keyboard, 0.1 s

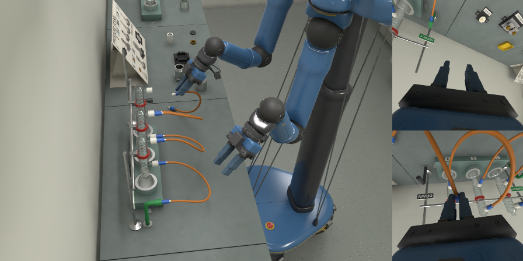R -49 1113 1366, -58 79 -20, 32 0 -95, 13. L 92 1007 879, -61 71 -35, 49 0 -87, 38. Base. Camera 2213, 1 70 72, 100 -1 0

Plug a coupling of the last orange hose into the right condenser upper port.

R> a10 r3 e3 x13
